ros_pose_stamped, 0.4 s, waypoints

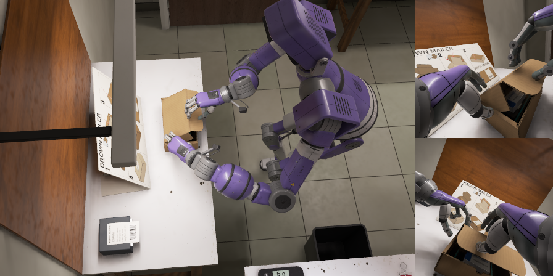R 496 48 157, 49 17 -85, 86 1 50, 35, tips 14 22 124, 21 72 125, 4 72 125, -12 73 122. L 566 121 99, 9 -56 -82, -80 45 -40, 51, tips 15 -14 125, 24 -81 126, 6 -79 126, -10 -40 66. Base. Camera 554 836 1614, -6 -43 -90, -100 8 3
right_pose: {position: {x: 0.4964, y: 0.0478, z: 0.1567}, orientation: {x: 0.662, y: 0.699, z: 0.241, w: 0.125}}
right_gripper: {position: 0.0349}
right_thumb: {thumb_x: 0.0144, thumb_y: 0.0224, thumb_z: 0.1244}
right_index: {index_x: 0.0213, index_y: 0.0723, index_z: 0.1252}
right_middle: {middle_x: 0.0039, middle_y: 0.0723, middle_z: 0.1254}
right_ring: {ring_x: -0.0124, ring_y: 0.0729, ring_z: 0.1216}
left_pose: {position: {x: 0.5664, y: 0.1213, z: 0.0994}, orientation: {x: 0.441, y: -0.847, z: 0.283, w: 0.094}}
left_gripper: {position: 0.0505}
left_thumb: {thumb_x: 0.0147, thumb_y: -0.0144, thumb_z: 0.1245}
left_index: {index_x: 0.0236, index_y: -0.0807, index_z: 0.1256}
left_middle: {middle_x: 0.0062, middle_y: -0.0792, middle_z: 0.1255}
left_ring: {ring_x: -0.0101, ring_y: -0.0401, ring_z: 0.0656}
base: {forward: 0.0000, left: 0.0000, turn_left: 0.000}

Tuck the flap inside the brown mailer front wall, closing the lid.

right_pose: {position: {x: 0.4968, y: 0.0484, z: 0.1544}, orientation: {x: 0.661, y: 0.700, z: 0.241, w: 0.124}}
right_gripper: {position: 0.0368}
right_thumb: {thumb_x: 0.0154, thumb_y: 0.0204, thumb_z: 0.1244}
right_index: {index_x: 0.0213, index_y: 0.0724, index_z: 0.1252}
right_middle: {middle_x: 0.0039, middle_y: 0.0726, middle_z: 0.1254}
right_ring: {ring_x: -0.0124, ring_y: 0.0730, ring_z: 0.1216}
left_pose: {position: {x: 0.6130, y: 0.1074, z: 0.0726}, orientation: {x: 0.409, y: -0.879, z: 0.216, w: 0.116}}
left_gripper: {position: 0.0601}
left_thumb: {thumb_x: 0.0147, thumb_y: -0.0085, thumb_z: 0.1246}
left_index: {index_x: 0.0236, index_y: -0.0849, index_z: 0.1257}
left_middle: {middle_x: 0.0061, middle_y: -0.0851, middle_z: 0.1255}
left_ring: {ring_x: -0.0101, ring_y: -0.0401, ring_z: 0.0661}
